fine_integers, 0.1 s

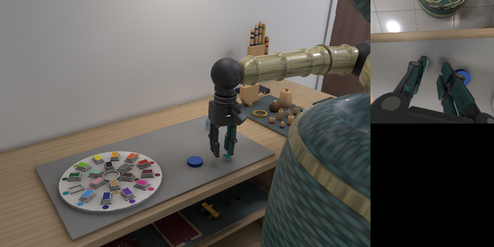R 554 -81 61, 1 1 -100, 25 97 1, 32. Camera -166 452 578, 78 -44 -44, -49 -87 0
55362,-8130,6079,3911,31128,134,3181

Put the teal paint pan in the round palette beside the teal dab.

55503,-10253,5354,3695,31163,23,3181
